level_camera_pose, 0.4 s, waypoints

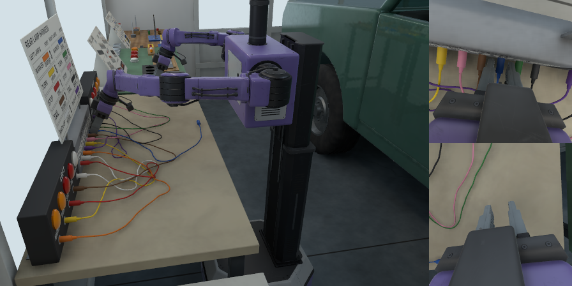R -272 507 1599, -42 91 -8, -18 0 98, 30. L -456 580 1234, -49 87 -10, -19 0 98, 23. Base. Camera 626, 0 46 89, 100 0 0
R432627650458591492482500598030 L386645558451587490481500598023 B500500500

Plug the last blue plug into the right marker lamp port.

L388643559451587491482500598023
